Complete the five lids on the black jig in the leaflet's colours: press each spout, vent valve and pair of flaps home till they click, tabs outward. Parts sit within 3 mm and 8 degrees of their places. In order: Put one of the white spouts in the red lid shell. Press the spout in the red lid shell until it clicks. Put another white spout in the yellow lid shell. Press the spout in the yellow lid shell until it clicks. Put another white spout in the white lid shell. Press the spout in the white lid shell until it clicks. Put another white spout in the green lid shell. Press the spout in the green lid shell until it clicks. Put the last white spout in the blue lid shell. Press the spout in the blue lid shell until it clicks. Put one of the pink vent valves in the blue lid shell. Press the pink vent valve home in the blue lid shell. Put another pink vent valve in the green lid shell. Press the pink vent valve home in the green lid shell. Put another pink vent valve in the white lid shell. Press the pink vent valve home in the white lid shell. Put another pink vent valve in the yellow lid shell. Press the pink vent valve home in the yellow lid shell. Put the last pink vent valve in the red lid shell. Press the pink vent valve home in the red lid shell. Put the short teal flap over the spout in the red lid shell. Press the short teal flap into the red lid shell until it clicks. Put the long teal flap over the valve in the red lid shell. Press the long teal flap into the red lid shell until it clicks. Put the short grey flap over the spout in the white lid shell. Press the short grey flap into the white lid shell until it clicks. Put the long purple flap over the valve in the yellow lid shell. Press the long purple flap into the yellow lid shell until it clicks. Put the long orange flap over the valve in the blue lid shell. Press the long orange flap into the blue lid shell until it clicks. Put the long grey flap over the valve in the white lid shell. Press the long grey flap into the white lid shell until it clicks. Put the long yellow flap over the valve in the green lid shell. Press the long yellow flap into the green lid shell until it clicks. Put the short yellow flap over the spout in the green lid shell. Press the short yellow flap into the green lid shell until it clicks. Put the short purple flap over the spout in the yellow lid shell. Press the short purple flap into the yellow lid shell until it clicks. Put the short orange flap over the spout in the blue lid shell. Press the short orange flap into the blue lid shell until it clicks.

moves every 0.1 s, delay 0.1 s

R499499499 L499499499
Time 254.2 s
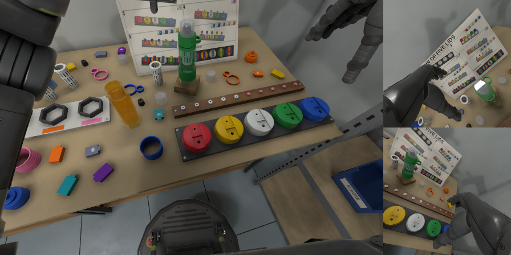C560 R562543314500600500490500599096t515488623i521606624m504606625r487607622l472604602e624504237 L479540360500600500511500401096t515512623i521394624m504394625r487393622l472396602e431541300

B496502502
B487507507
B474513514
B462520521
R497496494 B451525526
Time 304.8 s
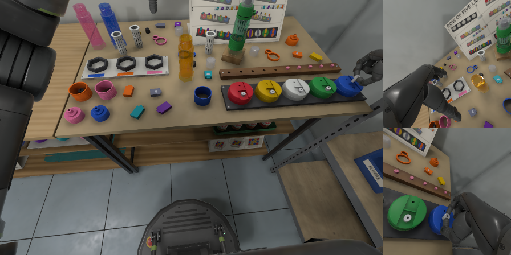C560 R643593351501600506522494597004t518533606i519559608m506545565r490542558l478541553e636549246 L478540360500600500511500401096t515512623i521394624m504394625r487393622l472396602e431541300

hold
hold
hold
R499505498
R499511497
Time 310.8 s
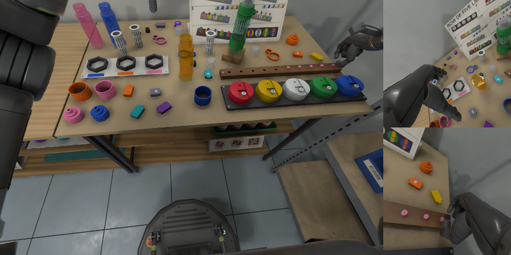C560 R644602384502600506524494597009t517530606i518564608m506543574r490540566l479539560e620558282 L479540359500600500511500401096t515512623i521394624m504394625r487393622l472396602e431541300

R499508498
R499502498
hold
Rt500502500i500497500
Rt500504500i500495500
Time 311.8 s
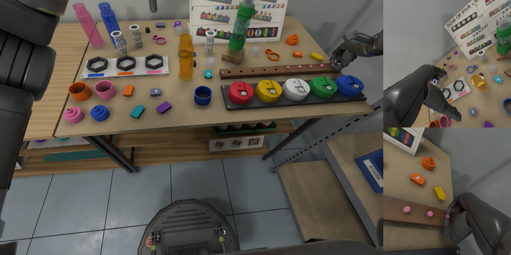C560 R644605384501600506524494597002t517533606i519557608m506543574r490540566l479539560e619559282 L479540359500600500511500401096t515512623i521394624m504394625r487393622l472396602e431541300

Rt500503498i500498498m500500497r500500498l500500498
Rt501504498r500500497
Rt501504499i501497499m500500497l501500497
Rm500500497r500500497
Rm500500497r500500497l501501497
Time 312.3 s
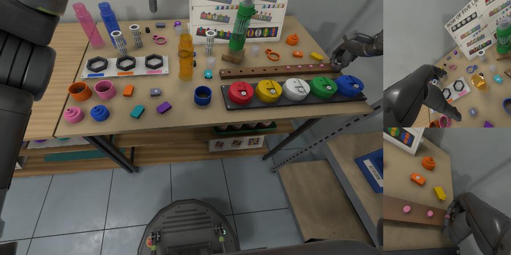C560 R644606384501600506524494597001t518534606i519557608m506543571r491540563l479539557e619559282 L479540359500600500511500401096t515512623i521394624m504394625r487393622l472396602e431541300

Rm500500497
Rm500500497r499500497l500500498
R499495499m500500497l500500498
R499487499
R499475498i500496498m500501498r500501498l500501499
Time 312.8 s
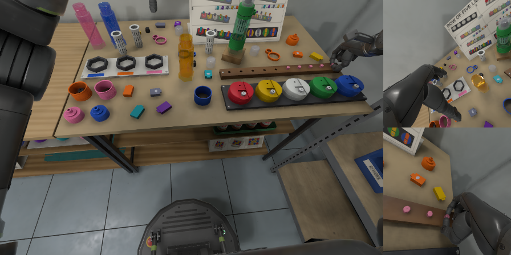C560 R644604384501600506524494597001t518534606i519557608m506544566r490540559l479540553e619558282 L479540359500600500511500401096t515512623i521394624m504394625r487393622l472396602e431541300

R499463495
R499465482t500504498l500501499
R499478462
R499493450r500502499
R498498450
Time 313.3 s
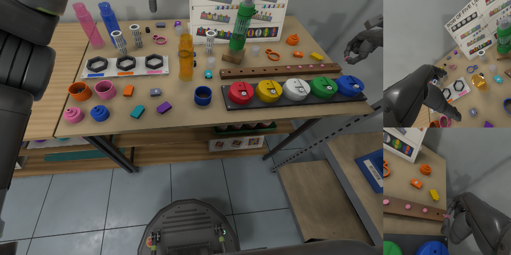C560 R644592372502600506525494597001t518534606i519557608m506545565r490541558l478541552e629554268 L479539359500600500511500401096t515512623i521394624m504394625r487393622l472396602e431541300

R497501462
R497504476
R498506488
R499503494
hold
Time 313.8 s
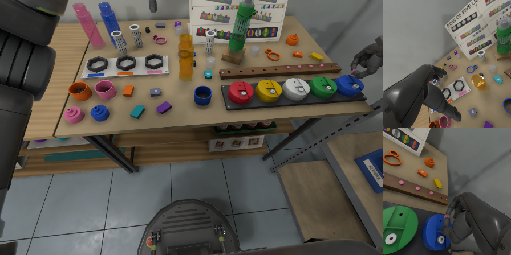C560 R643594361501600506525494597001t518534606i519557608m506545565r490542557l478541552e633553256 L478540359500600500511500401096t515512623i521394624m504394625r487393622l472396602e431541300

hold
hold
R500505499
R500511499
R500513498
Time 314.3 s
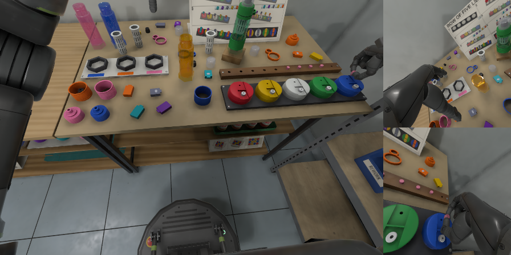C560 R644597361501600506524494597001t518534606i519557608m506545565r490542557l478541552e634553256 L478540359500600500511500401096t515512623i521394624m504394625r487393622l472396602e431541300

R500509499
hold
R499500499
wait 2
Rt500502499i500498499
Rt500499500i500499500
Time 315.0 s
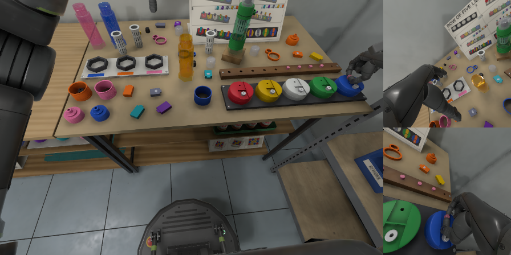C560 R644599361501600506524494597001t518534606i519557608m506545565r490542557l478541552e634553256 L478540359500600500511500401096t515512623i521394624m504394625r487393622l472396602e431541300

Ri500501500
Rt500498500i500502500
Rt500497500i500502499
Rt500497500i500503499
Rt500495502i499505500m500499504r500499502l500499502
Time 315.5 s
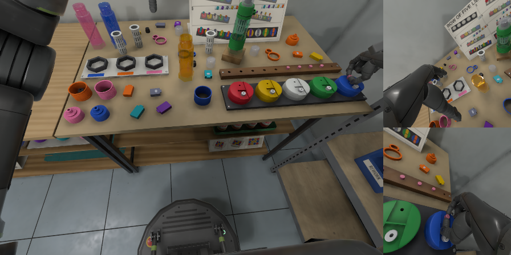C560 R644599361501600506524494597005t518532605i518559608m506545565r490542557l478541552e634553256 L478540359500600500511500401096t515512623i521394624m504394625r487393622l472396602e431541300

Rt499495501m500500506r500500504l500499504
Rt500495501m500500506r500499504l500499503
Rm500500505
R499496499t500497501m500500502r500500502l500500502
R499491499m500500502r500500502
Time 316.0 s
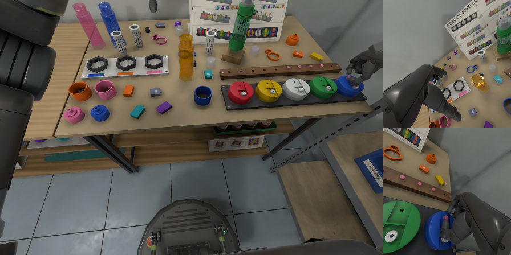C560 R644599361501600506524494597011t518528606i518564608m506544572r490541561l478540556e634553256 L479540359500600500511500401096t515512623i521394624m504394625r487393622l472396602e431541300

R500488501m500500502
R501490505t500503500r500500502l500500502
R501495508e496500510
R500500508t500503500r500500502l501500501e496500509
R500503504r500499501l501500501e498500506
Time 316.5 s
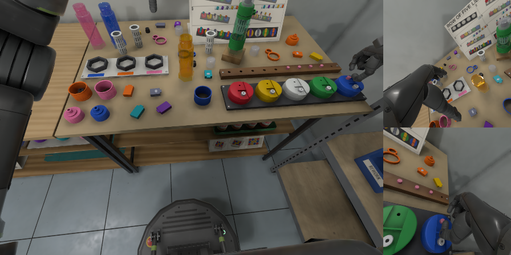C560 R644596364501600506524494597010t518529607i518564608m507544574r490541564l478540559e632553259 L478540360500600500511500401096t515512623i521394624m504394625r487393622l472396602e431541300

R500507501t500501500r500499501
R500507500l500499501
R499508499
R499508498
R499507499500500499500
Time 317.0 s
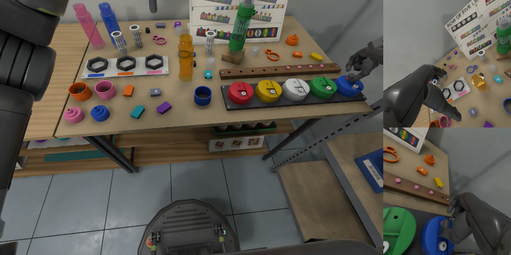C560 R645599365501600506525494597008t517531605i518564608m507544574r490540566l478539560e633554260 L479540359500600500511500401096t515512623i521394624m504394625r487393622l472396602e431541300

hold
Rt500497503
R500506499
R500505499t501497504
R500500499
R499494500500499500500t501497505
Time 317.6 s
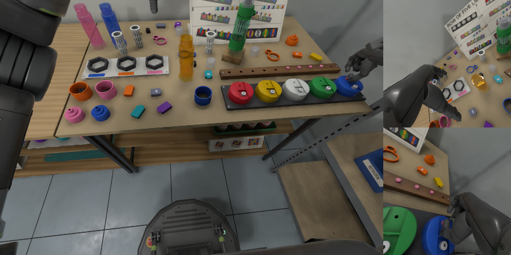C560 R645599365502600506525494597008t517531605i518564608m507544574r490540566l478539560e633554260 L479540360500600500511500401096t515512623i521394624m504394625r487393622l472396602e432541300

R493490508500495500500
R487488517500490500500
R479490528500485500500t500500499
R476494534501482500500t500501498
R476499534501481499500t500502498
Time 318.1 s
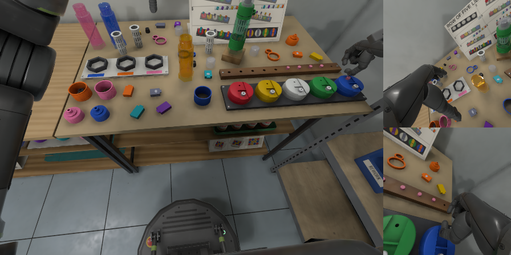C560 R639595373500600506509494599011t518528608i518564608m507544574r490540566l478539560e627555271 L478540359500600500511500401096t515512623i521394624m504394625r487393622l472396602e431541300

R481500528501485499500
R488504517500490500500
R494506507
R498505501
R499501499501500499500
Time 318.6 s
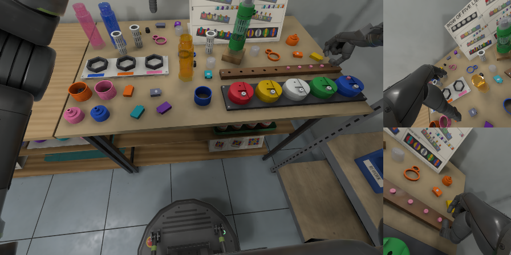C560 R632598383499600506490494599009t518530607i518564608m507544574r490540566l478539560e620557281 L479540359500600500511500401096t515512623i521394624m504394625r487393622l472396602e431541299

hold
hold
hold
R499503498
R499508498
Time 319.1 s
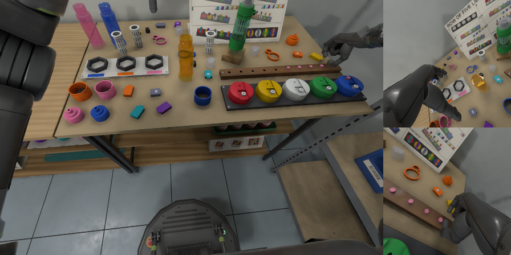C560 R632599383500600506490494599009t518530607i518564608m507544574r490540566l478539560e621557281 L479540359500600500511500401096t515512623i521394624m504394625r487393622l472396602e431541300

R498513498499500501500
R498514498
R498513498
R499509499
R499503499
